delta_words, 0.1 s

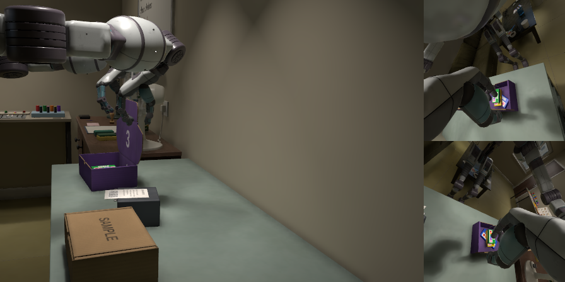R -233 167 1270, 8 96 28, -100 7 6, 38, tips 22 29 153, 30 87 155, 6 87 154. L -387 165 1580, 27 96 -9, 57 -8 82, 38, tips 21 -29 153, 30 -87 154, 6 -87 155. Base. Camera 416, 1 18 98, 100 -4 0

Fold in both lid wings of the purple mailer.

R right 6 up 1 away 5 ccw 1 tipright 1t500500500i500501500m500500500 L left 1 up 1 near 1 tipaway 0 close 1t500500500i500500500m500500500 B500500500
